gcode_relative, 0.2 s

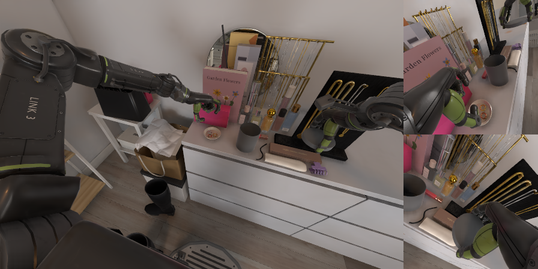R 518 -214 174, 0 0 -100, 100 1 0, 82, tips 16 -1 125, 21 96 126, 4 97 125, -13 91 122, -27 91 109. L 566 151 120, -3 -39 -92, -68 68 -27, 29, tips 16 -16 107, 16 -77 108, 6 -44 74, -10 -40 66, -21 -39 60. Camera 99 26 518, 66 23 -72, 33 -94 0

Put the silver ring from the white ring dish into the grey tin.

T1 G91 G1 X0.0 Y-0.3 Z-0.1 A0.0 B0.0 C0.0 S67.1
T1 M100 (thumb) -1.7 -0.1 0.1
T1 M100 (ring) 0.0 -1.1 0.0
T2 G91 G1 X5.1 Y4.9 Z-9.7 A5.4 B-1.5 C-6.1 S29.3
